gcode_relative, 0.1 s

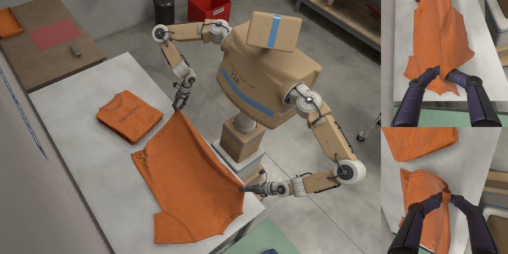R 270 -293 192, 35 0 -94, -94 0 -35, 0, tips 0 -5 148, 0 7 145. L 295 294 201, 32 -62 -72, -86 13 -50, 0, tips 0 3 145, 0 -7 148. Base. Camera 889 606 1558, -36 -45 -82, -80 60 3

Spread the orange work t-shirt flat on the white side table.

T1 G91 G1 X-10.9 Y0.0 Z-6.7 A0.3 B1.6 C0.0 S0.5
T2 G91 G1 X-10.4 Y-0.4 Z-7.0 A0.2 B1.0 C-0.6 S0.0
